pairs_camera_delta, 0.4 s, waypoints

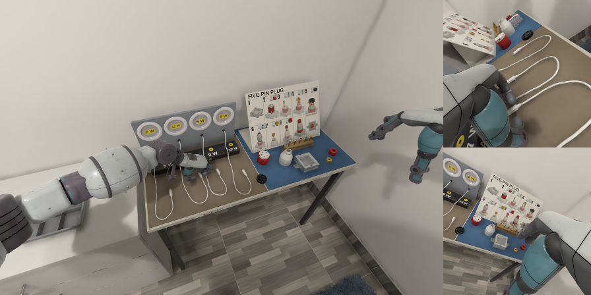R 443 16 495, 0 69 72, -9 -72 69, 119, tips 21 -14 152, 30 130 154, 6 130 155. L -105 135 908, 0 63 77, -91 32 -26, 15, tips 24 -33 134, 26 -84 135, 8 -54 93. Base. Head -5 46. Camera 748, 0 -69 -72

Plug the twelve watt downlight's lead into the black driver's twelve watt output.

R: position x=+0 y=+0 z=+0 | L: position x=+1 y=+0 z=+2 rotation rx=+0.1 ry=+0.0 rz=+0.0 grip=+1 thumb thumb_x=+0 thumb_y=+0 thumb_z=+0 index index_x=+0 index_y=+0 index_z=+0 middle middle_x=+0 middle_y=+0 middle_z=+0 | base forward=+0 left=+0 turn_left=+0.0 | head pan=-0.1 tilt=+0.0
